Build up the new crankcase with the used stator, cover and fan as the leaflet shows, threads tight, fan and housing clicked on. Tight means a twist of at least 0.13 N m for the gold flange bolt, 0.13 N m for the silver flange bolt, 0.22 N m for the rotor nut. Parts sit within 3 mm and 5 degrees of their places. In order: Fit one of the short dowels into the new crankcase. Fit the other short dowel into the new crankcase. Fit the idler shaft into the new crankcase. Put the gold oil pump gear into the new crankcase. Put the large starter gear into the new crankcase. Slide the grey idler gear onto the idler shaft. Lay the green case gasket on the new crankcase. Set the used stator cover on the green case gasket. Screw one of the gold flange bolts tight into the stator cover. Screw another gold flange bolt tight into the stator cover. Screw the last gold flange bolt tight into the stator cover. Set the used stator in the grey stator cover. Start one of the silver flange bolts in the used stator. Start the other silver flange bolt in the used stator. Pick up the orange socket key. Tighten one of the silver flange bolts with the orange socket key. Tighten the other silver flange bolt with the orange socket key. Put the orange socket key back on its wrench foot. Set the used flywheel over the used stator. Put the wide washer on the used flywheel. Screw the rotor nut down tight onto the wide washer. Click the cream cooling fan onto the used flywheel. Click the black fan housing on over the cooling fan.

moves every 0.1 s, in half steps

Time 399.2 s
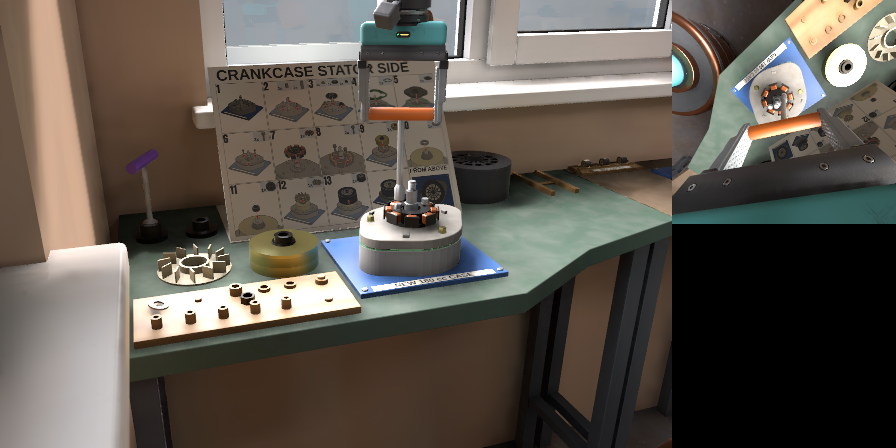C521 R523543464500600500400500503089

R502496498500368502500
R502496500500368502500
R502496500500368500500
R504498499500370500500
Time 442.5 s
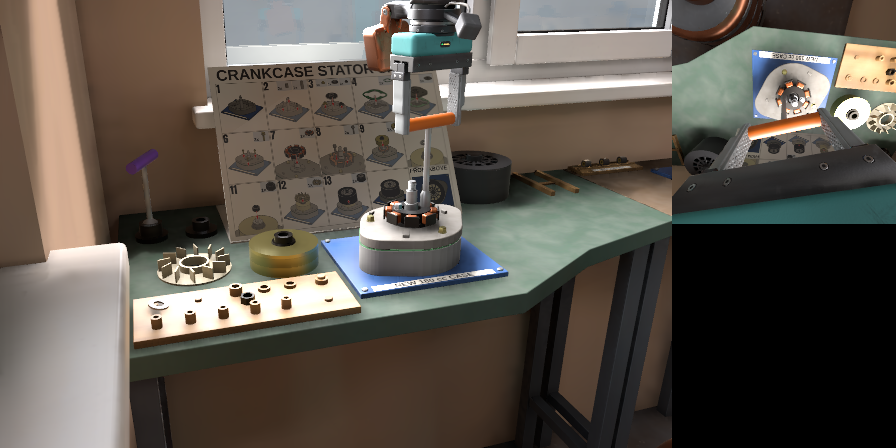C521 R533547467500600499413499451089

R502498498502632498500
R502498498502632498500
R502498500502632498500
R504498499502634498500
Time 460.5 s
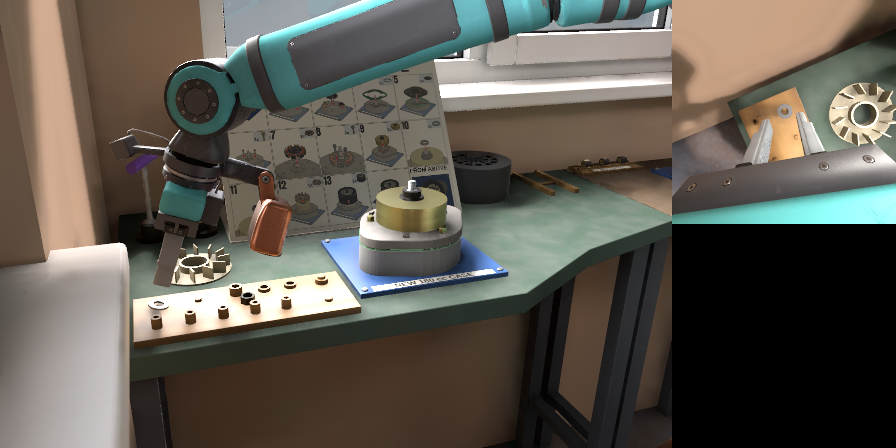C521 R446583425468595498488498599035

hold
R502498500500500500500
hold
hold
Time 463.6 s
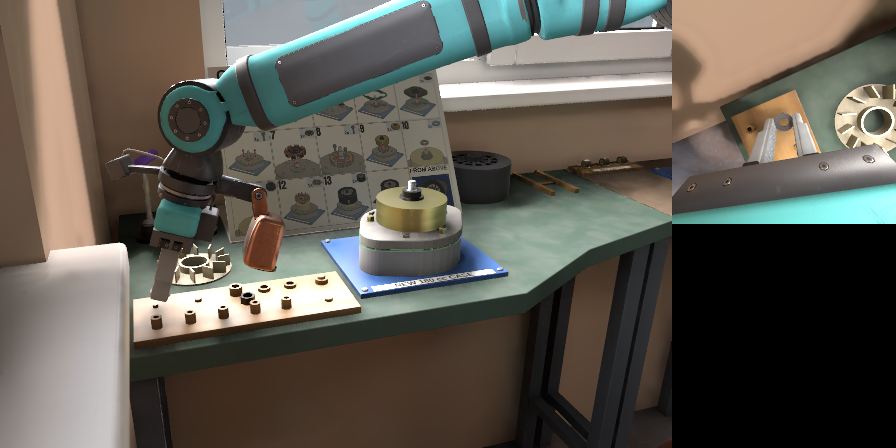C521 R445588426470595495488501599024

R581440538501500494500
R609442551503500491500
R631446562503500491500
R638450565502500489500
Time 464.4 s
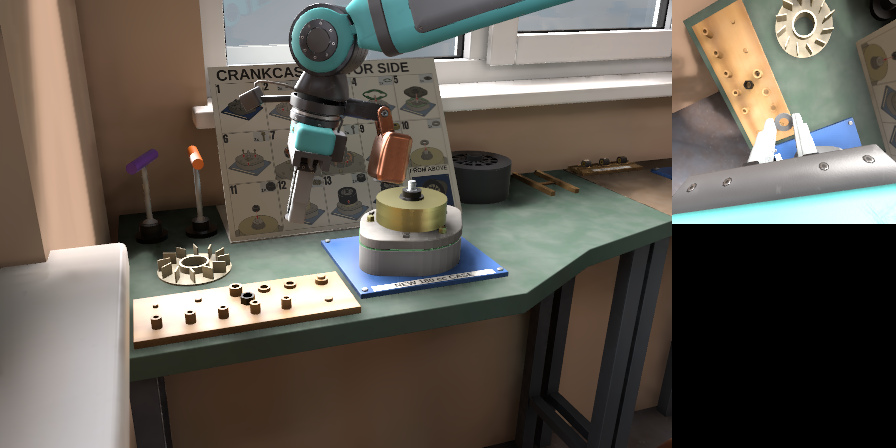C521 R489571447479598497488500599024

R640456567502500489500
R640458567502500489500
R642460564502500489500
R638464563502502489500
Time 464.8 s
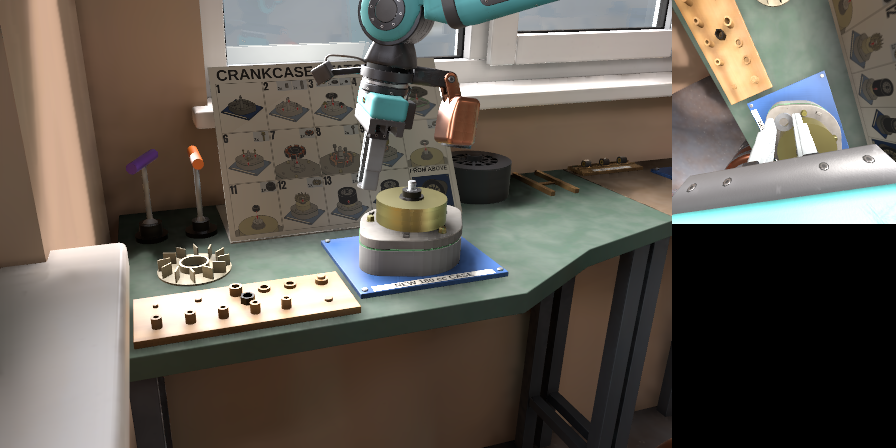C521 R514564459485599498488500599024

R614480553503502491500
R585496539503500491500
R548504523
hold
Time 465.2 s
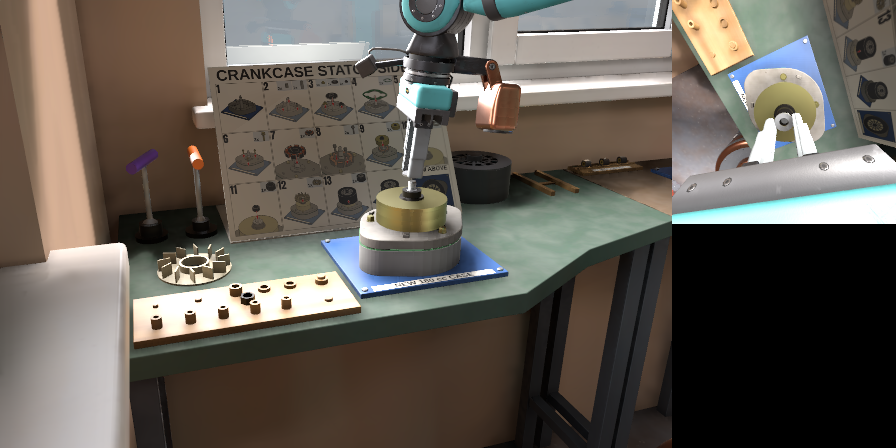C521 R528563465489599499488500599024

hold
hold
R502510498501500504500
R502524498
R504530497501500504500
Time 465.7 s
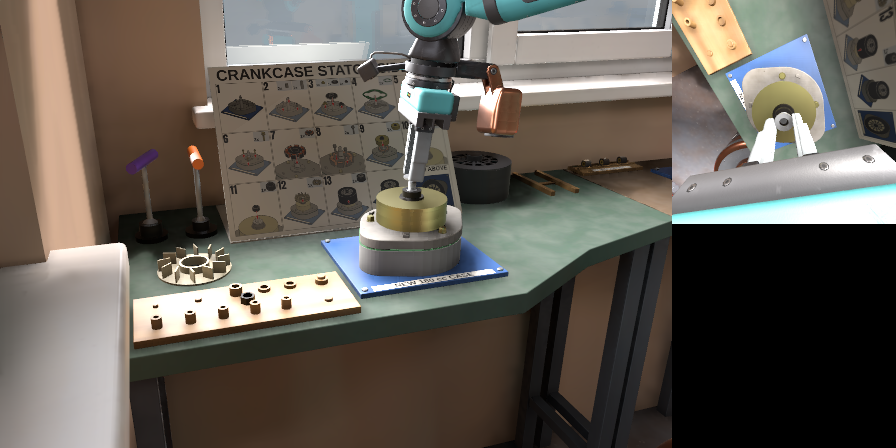C521 R528565466488599500488499599024

R502528498
R502518498500500502500
hold
hold
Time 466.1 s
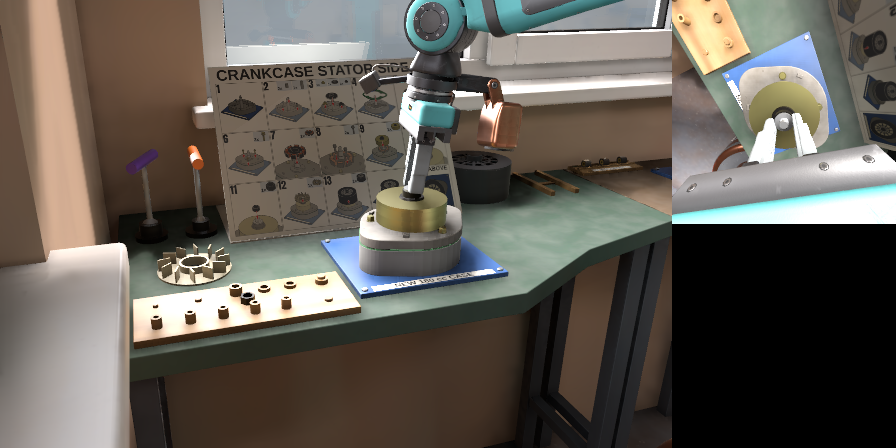C521 R528569465487599499488499599024

hold
R502502500500500500510
hold
hold
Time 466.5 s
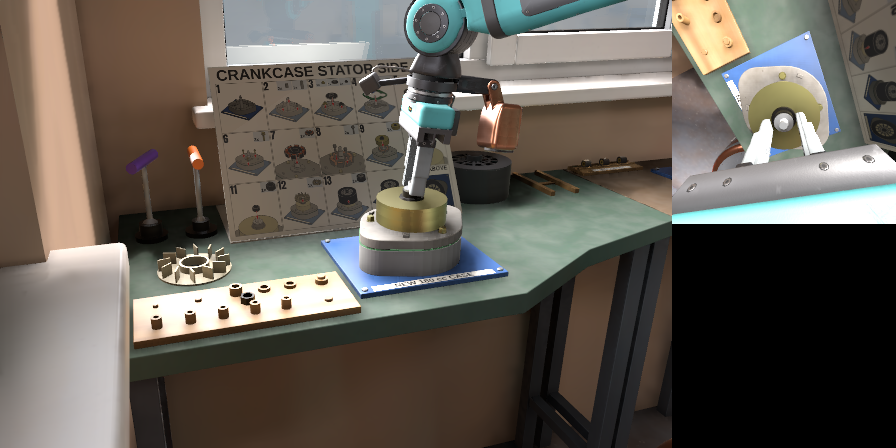C521 R528569465487599499488499599034

hold
R502488500
R502474500500498500500
R497454494502484500500
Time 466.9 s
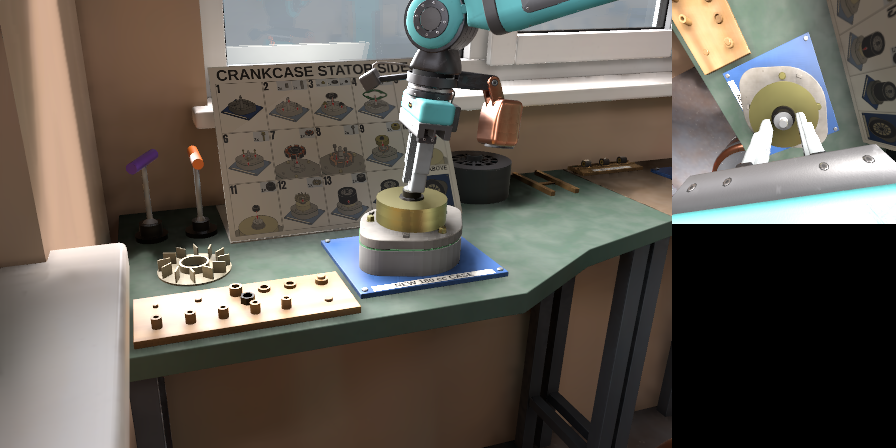C521 R528567466487599499487499599034

R488432490506462499500
R468422477508440497494
R445424460510426496500
R418440444510416496500
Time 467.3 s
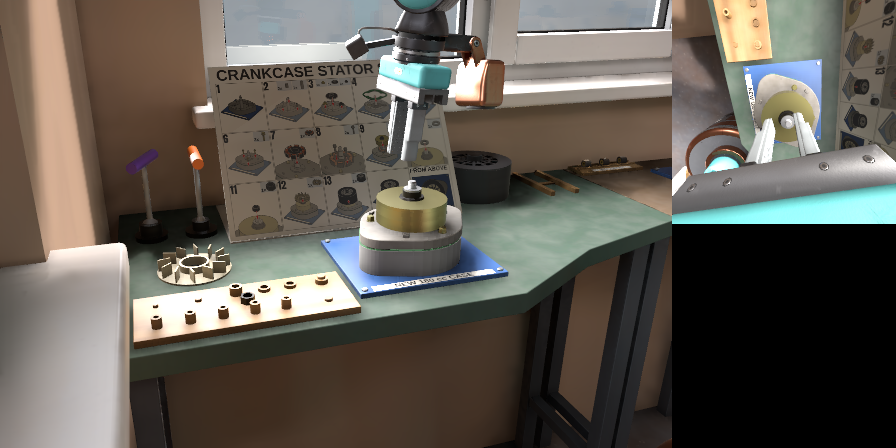C521 R522554461489599500452495588028

R400460431510408496500
R386478423509404494500
R380490418509400494500
R380498418508400497500
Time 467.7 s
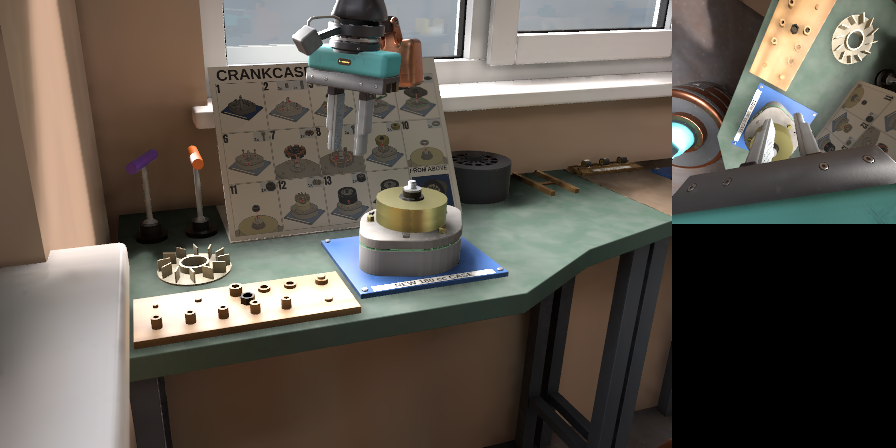C521 R501550448493600500411494544028

R382502418506400497500
R388512423506404497500
R398526429504410497500
R414548441504416497500
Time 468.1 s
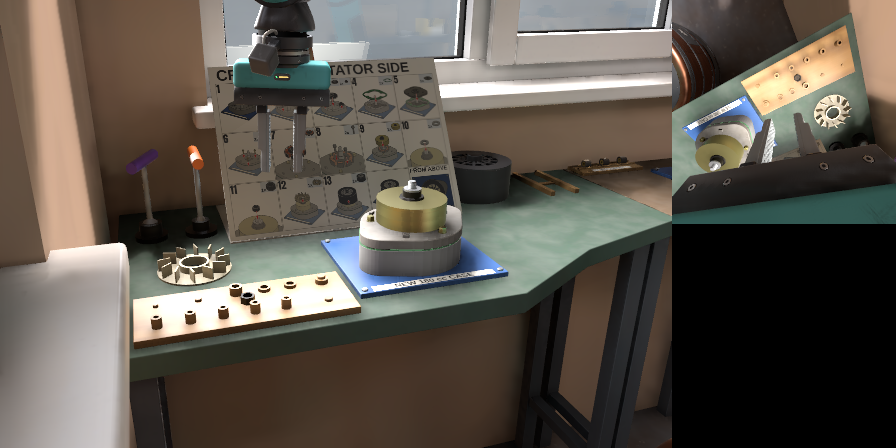C521 R481553434496600500401496486028

R430570452502418498500
R448594464501416496500
R466614477501412496500
R482616487501416496500
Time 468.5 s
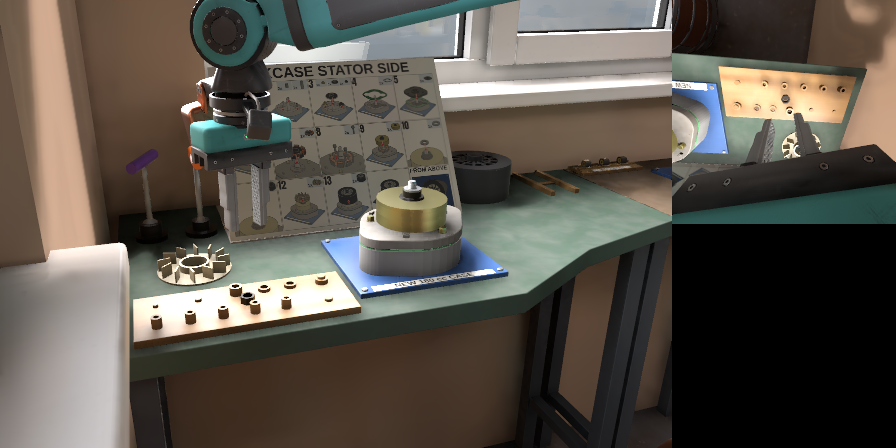C521 R472571428499600500422499438028

R495602495500426498500
R500572498500448500500
R504536499500472500500
R502510500
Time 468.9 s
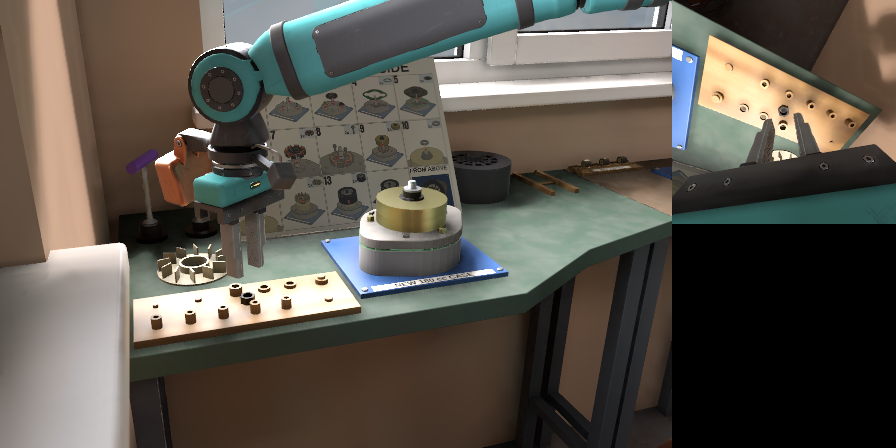C521 R471583428500600500444500417028

hold
hold
hold
R502522502
R502544502
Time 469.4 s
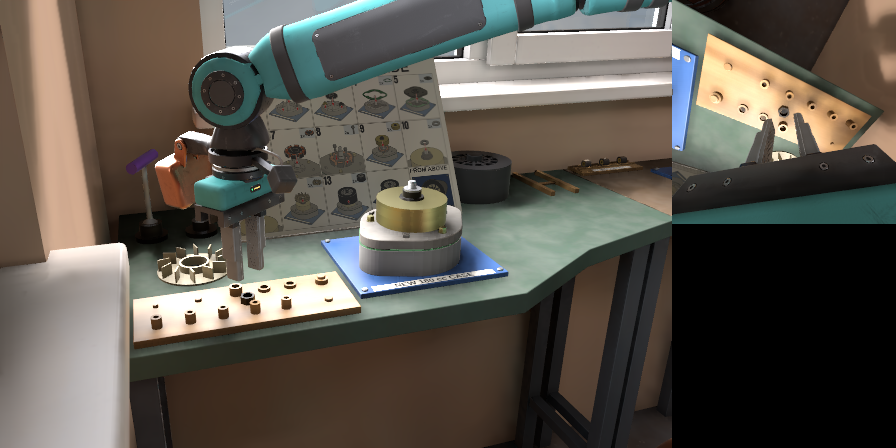C521 R471585428500600500444500417028

R502558502
R500548500
R502530500
hold
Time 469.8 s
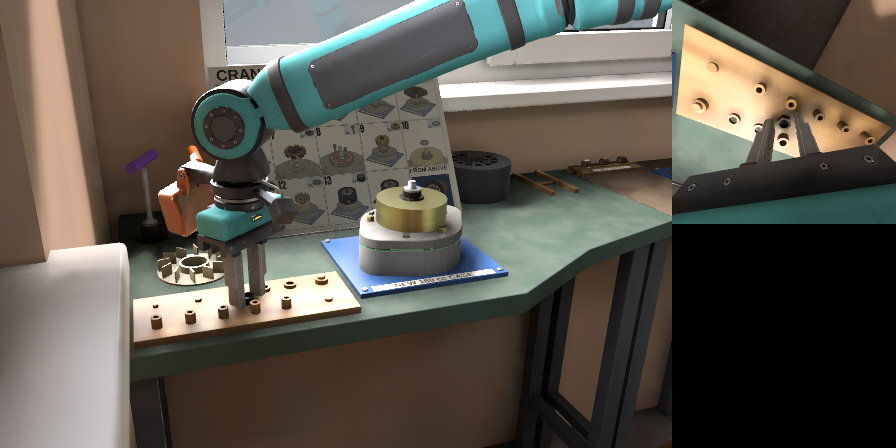C521 R471594428500600500444500417028

hold
hold
R502496500500500500472
hold
hold
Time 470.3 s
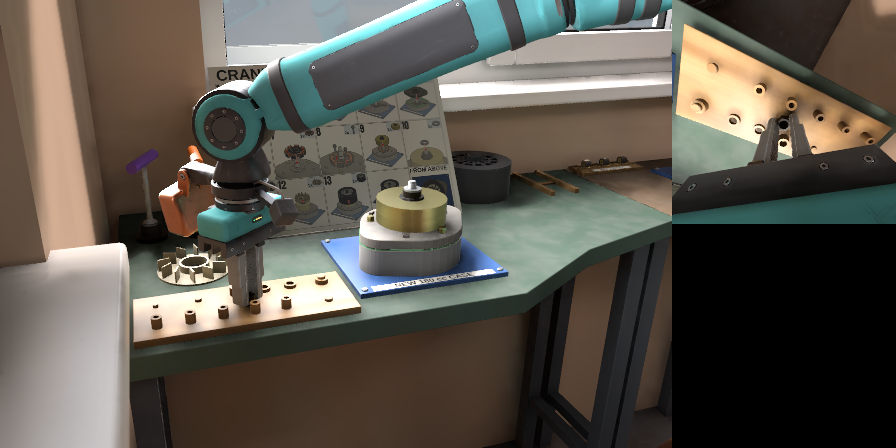C521 R471594428500600500444500417016

hold
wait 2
R502484500
R502470502500498500500
R513456508500488500500
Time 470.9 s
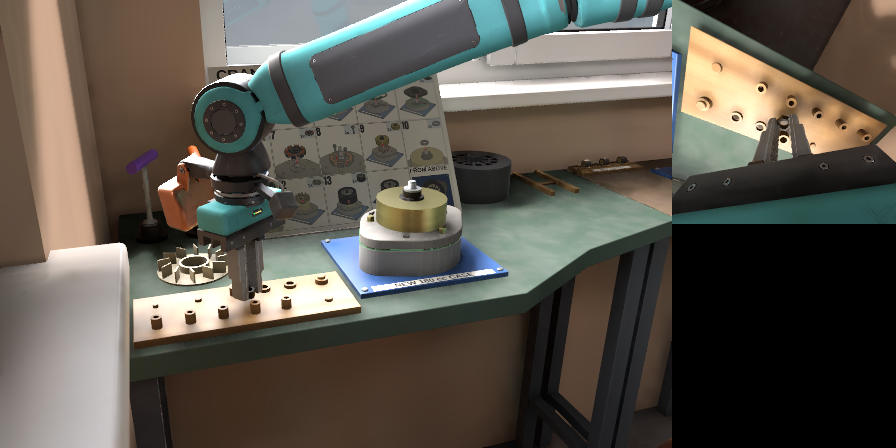C521 R472591428500600500444500417016

R529448518500474500500
R558442535500454500500
R583436554500438500500
R602436567500428500500
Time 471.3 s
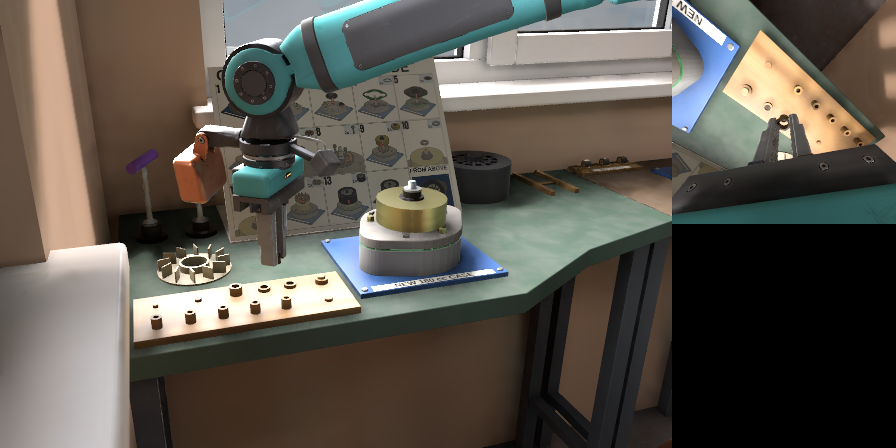C521 R482581435500600500471500404016

R611440571500424500500
R613444573500422500500
R613444573500420500500
R615444573500420500500
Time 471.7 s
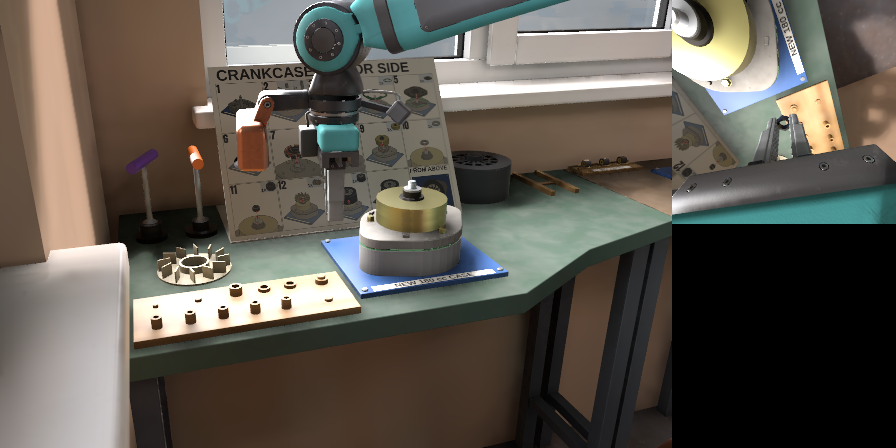C521 R502571448499600500520500402016

R615446573502420498500
R613450573502422498500
R608456570502426498500
R590472559500438500500
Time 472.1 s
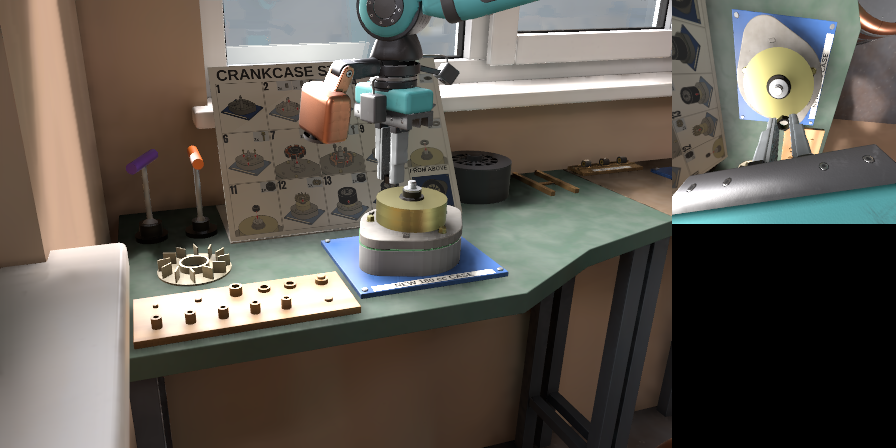C521 R522563461500600500563500422016

R567490542500454500500
R538500524502474498500
R516502510502488498500
hold
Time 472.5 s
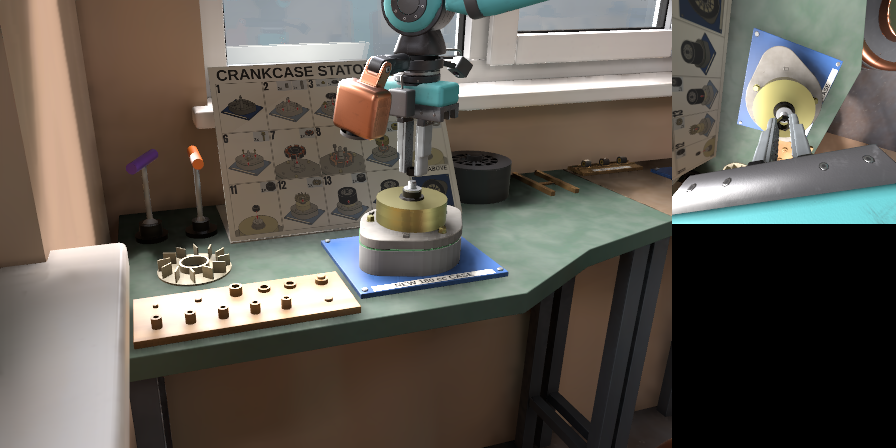C521 R528563466500600500575500433016

hold
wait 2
R502508498
R502518498
R500524498
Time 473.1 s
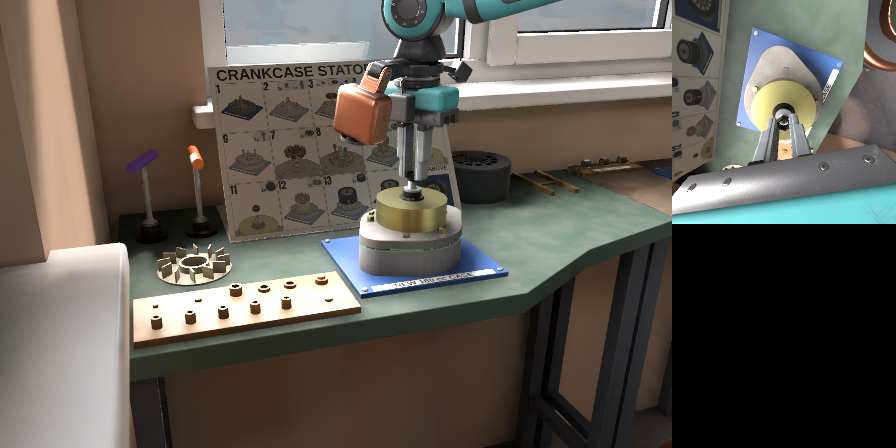C521 R528565465500600500575500433016

R500518500
R502512500
hold
hold
R502502500500526500500
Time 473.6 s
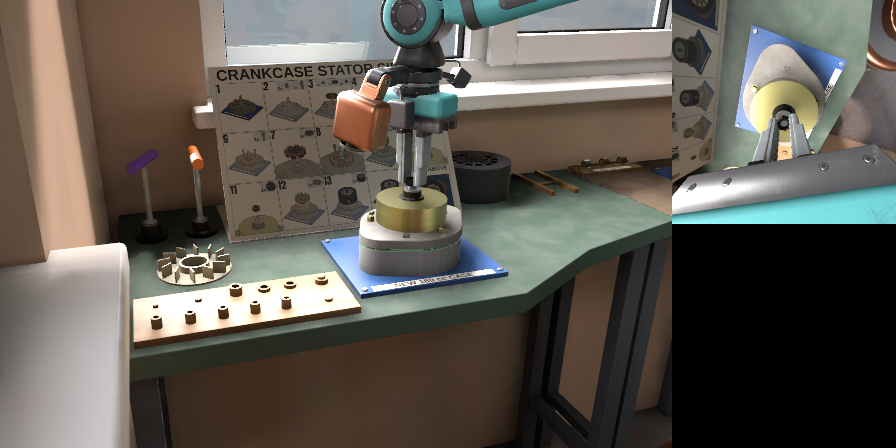C521 R528566465500600500575500433016

R502502500500556500500
R502502500500592500500
R502502500500616500500
R502502500500630500500
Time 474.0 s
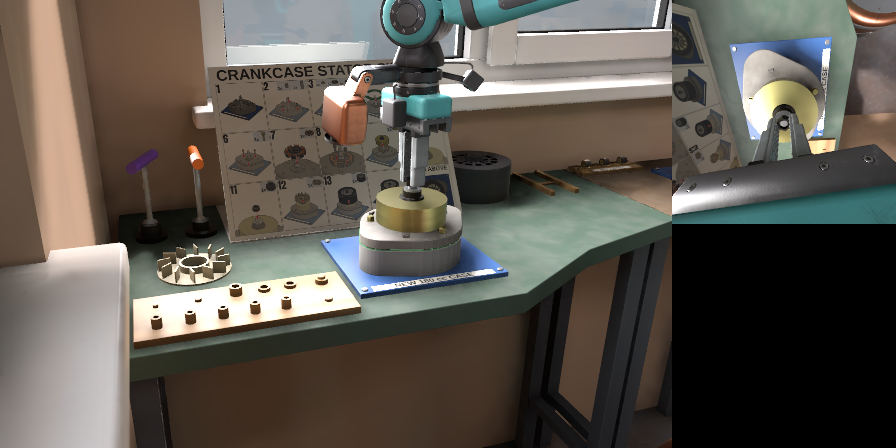C521 R528566465500600500536500407016

R502502500500634500500
R502502500500634500500
R502502500500634500500
R502502500500634500500
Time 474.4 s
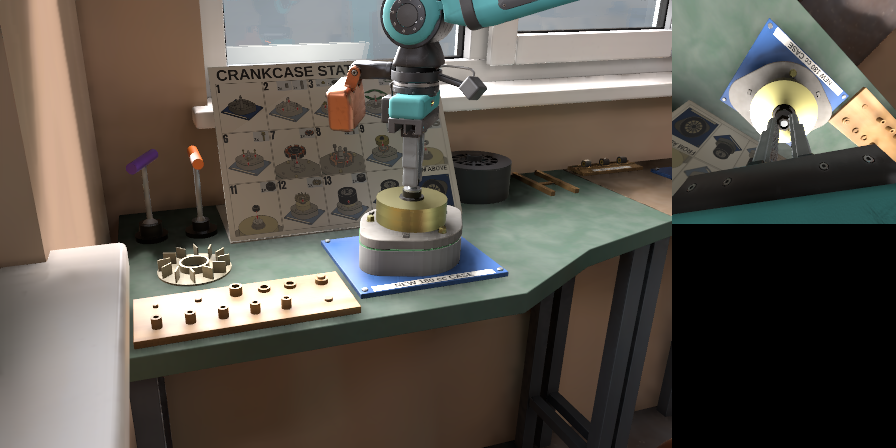C521 R528566465500600500455500411016

R502502500502636500500
R502502500502636500500
R502502500500636500500
R502502500500634500500
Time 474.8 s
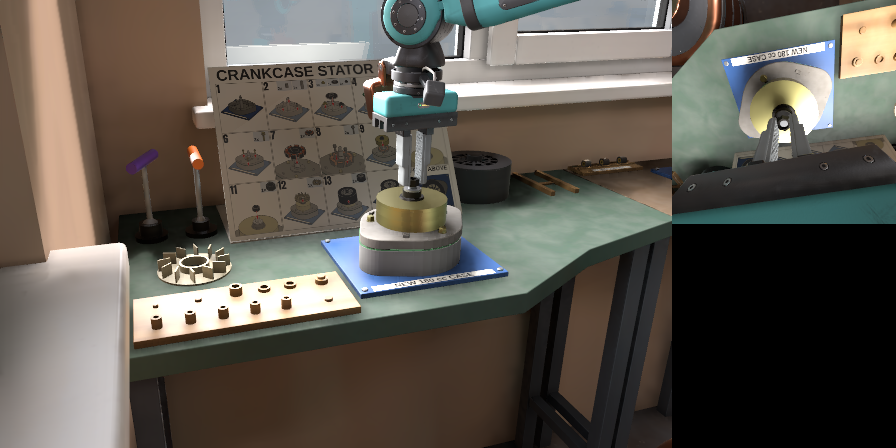C521 R528566465500600500404500473016

R502502500500634500500
R502502500500634500500
R502502500500636500500
R502502500500636500500
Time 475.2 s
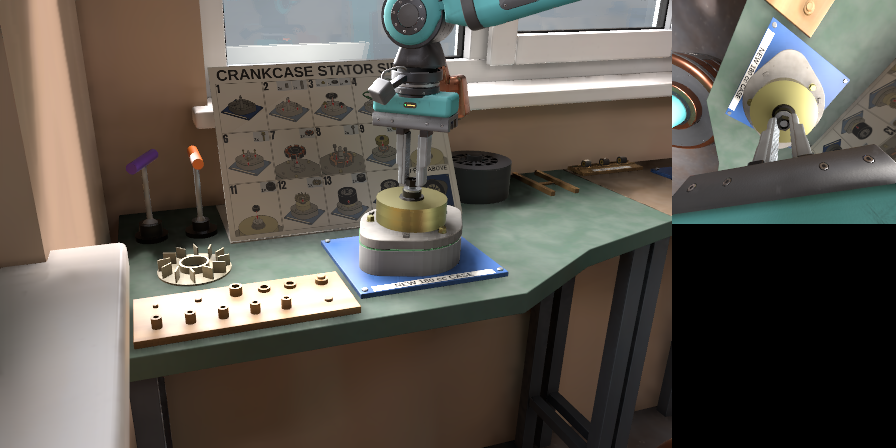C521 R528566465500600500415500553016

R502502500500634500500
R502502500500634500500
R502502500500632500500
R502502500500616500500
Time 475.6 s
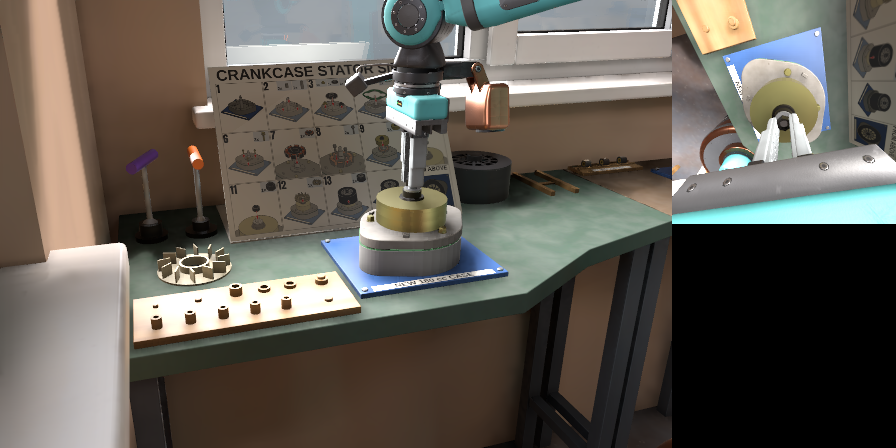C521 R528566465500600500482500598016

R502500500500592500500
R502500500500556500500
hold
R502500500500508500500
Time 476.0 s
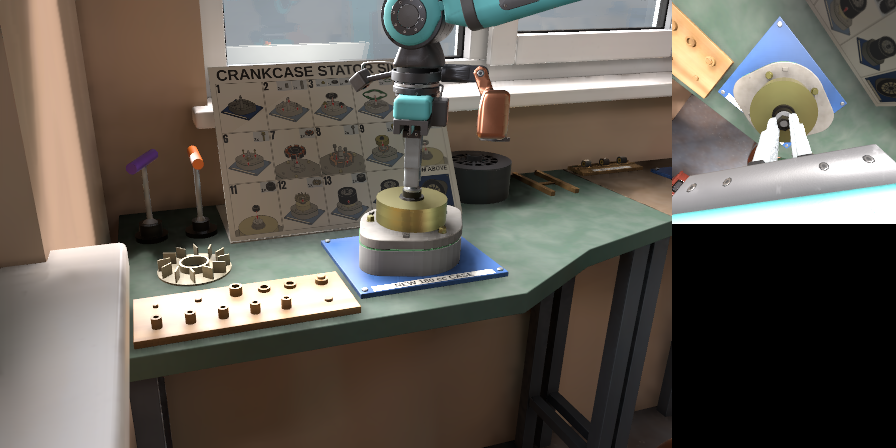C521 R528566465500600500524500597016

hold
hold
R502500500500500500510
hold
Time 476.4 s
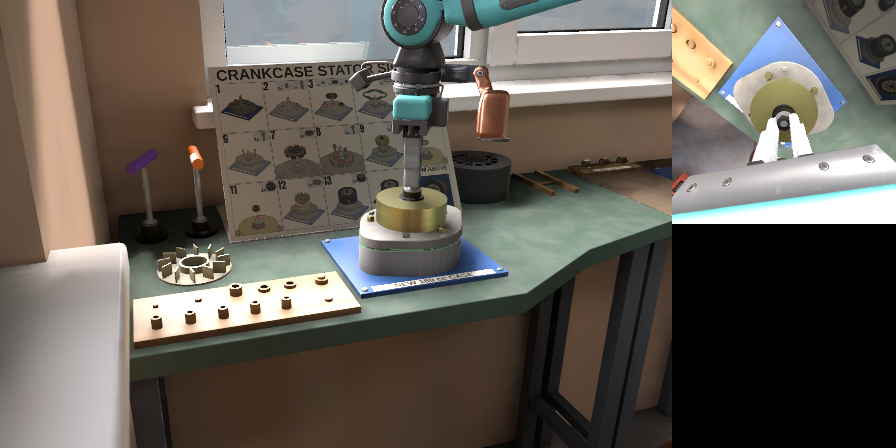C521 R528567465500600500525500597025

R502500500
hold
R502498498500496500500
R502498498500472500500
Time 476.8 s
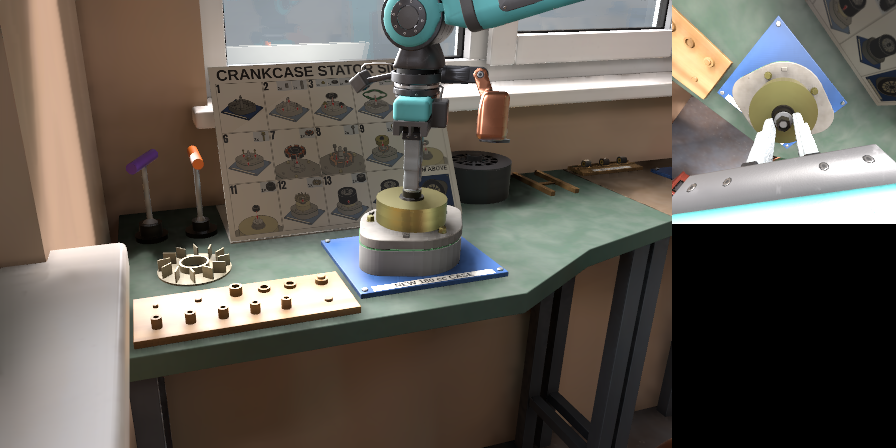C521 R528567466500600500523500597026

R502498498500442500500
R502496500500408500500
R502496500500384500500
R502496500500372500500
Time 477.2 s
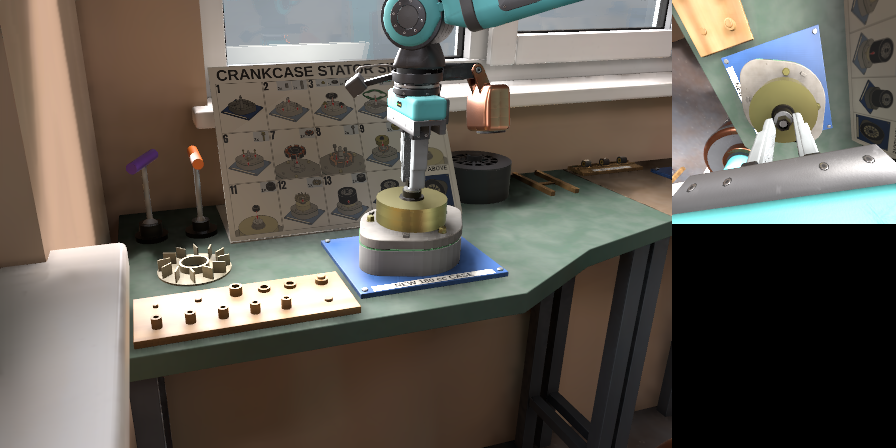C521 R528567466500600500466500594026

R502498498500368500500
R502498498502366500500
R502498498502366500500
R502498498500366502500
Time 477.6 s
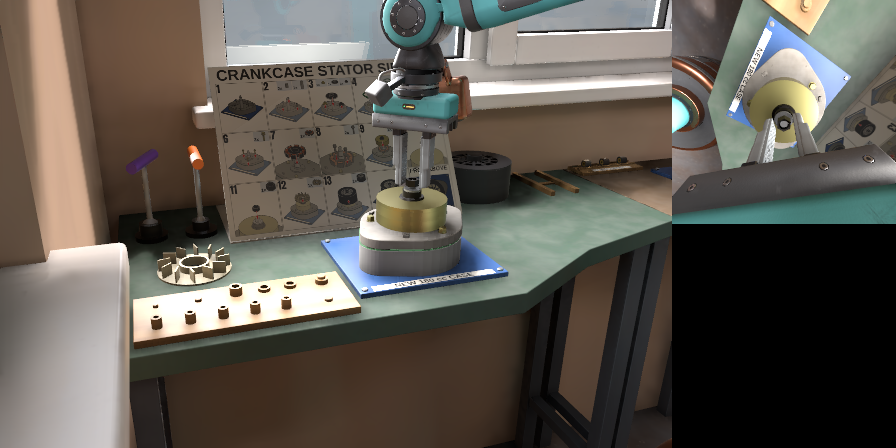C521 R528567465501600500408500538026

R502498498500366500500
R502498500500366500500
R502496500500366500500
R502496500500366502500
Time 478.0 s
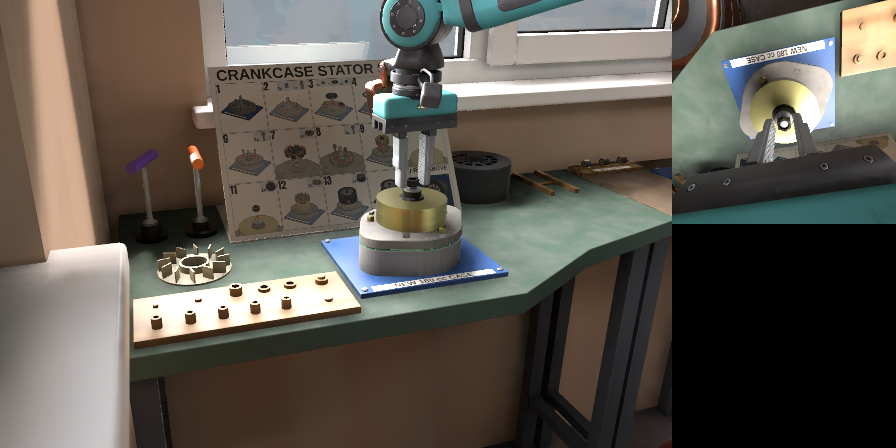C521 R528567466501600500410501457026

R502496498500368502500
R502498498500368500500
R502498498500366500500
R502498500500366500500
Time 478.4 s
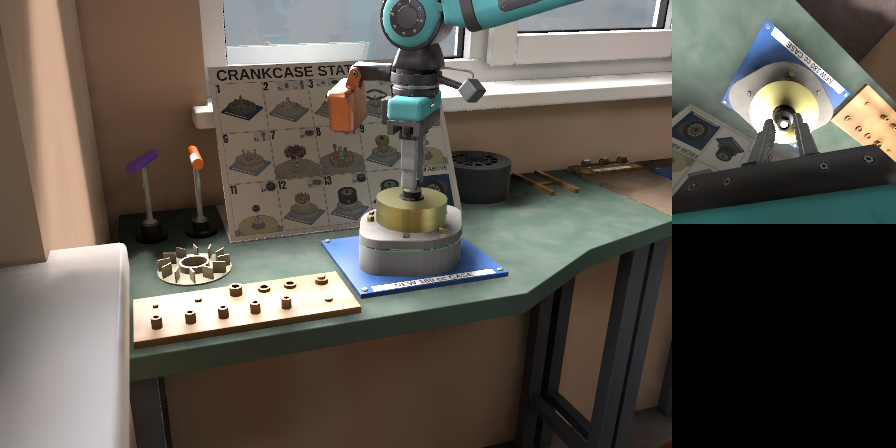C521 R528567465500600500471500404026

R502498500500366500500
R502498500500366500500
R502498498500366500500
R502498498498368500500
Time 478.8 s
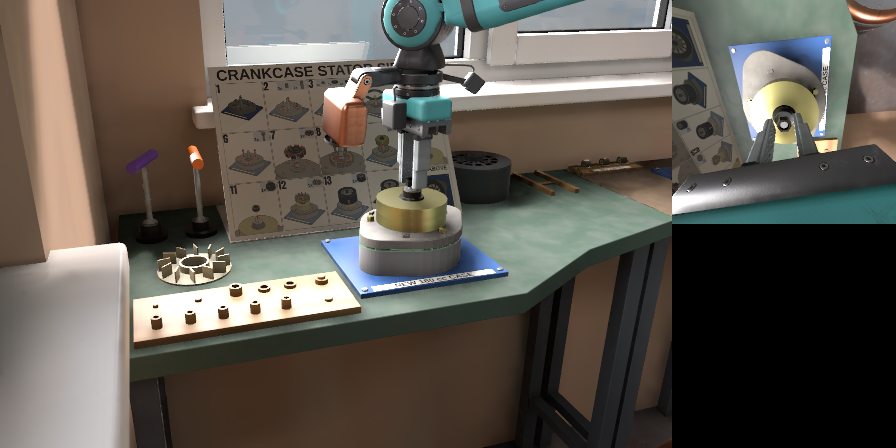C521 R528567465500600501552500414026

R502498500498368500500
R500498500500366500500
R500498500500370500500
R502496498500384500500
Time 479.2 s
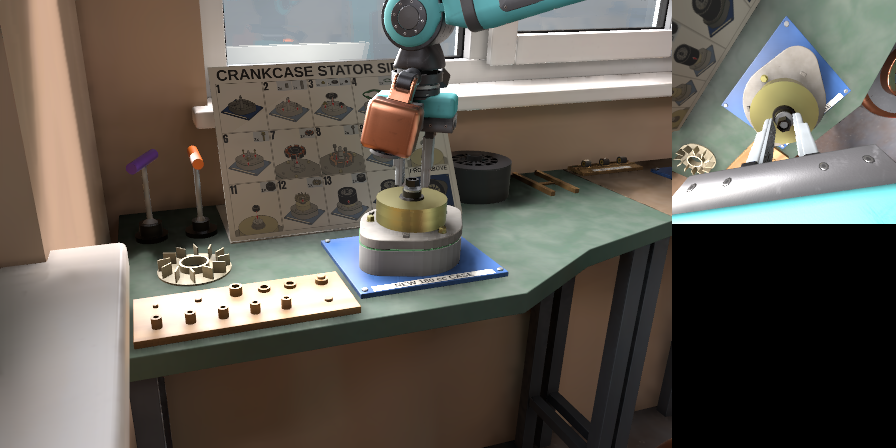C521 R528567466500600500598500479026

R502496498500404500500
R502496498500426500500
R502496498500446500500
R502496500500468498500
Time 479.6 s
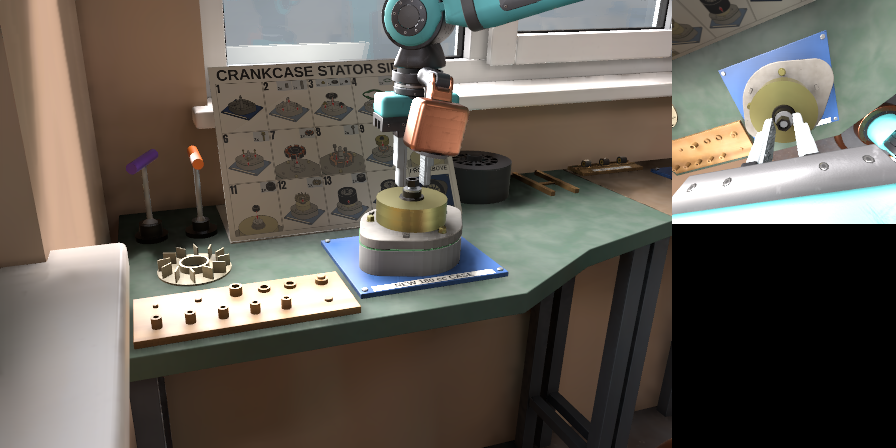C521 R528567465500600500597500524026

hold
hold
R502498498500500500474
hold
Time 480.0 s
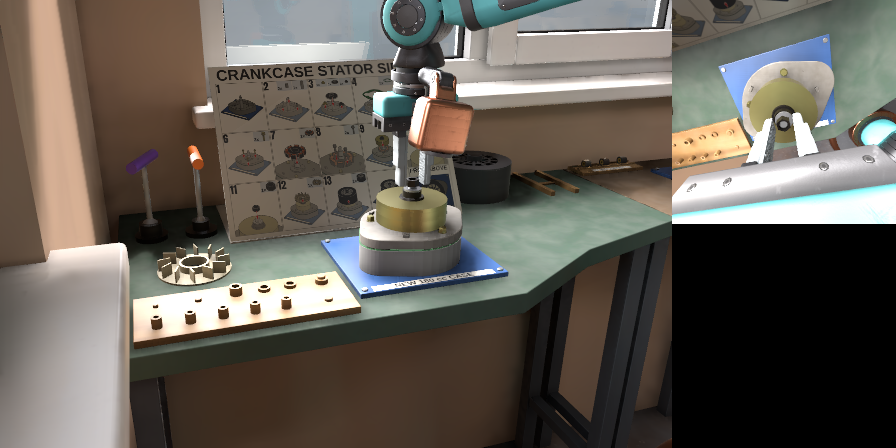C521 R528567465500600500596500527017

hold
hold
R502498500500506500500
R502498500500536500500
R502498500500572500500
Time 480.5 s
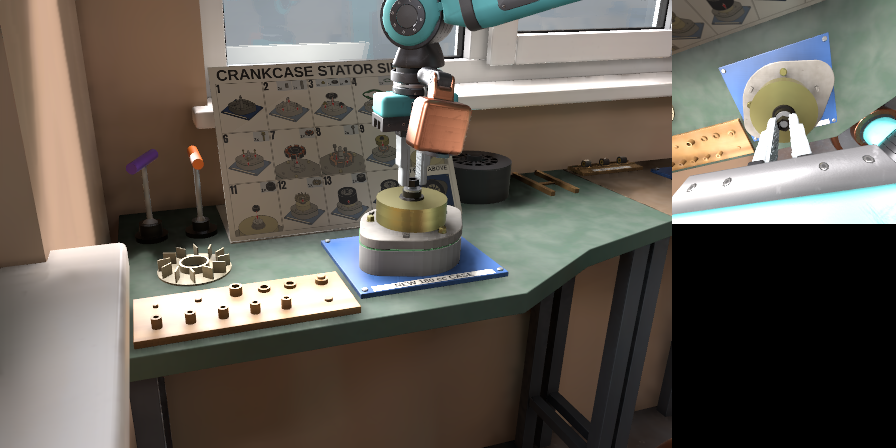C521 R528567465500600500598500521016

R502498500502606500500
R502498500502622500500
R502498500500630500500
R502498500500632500500
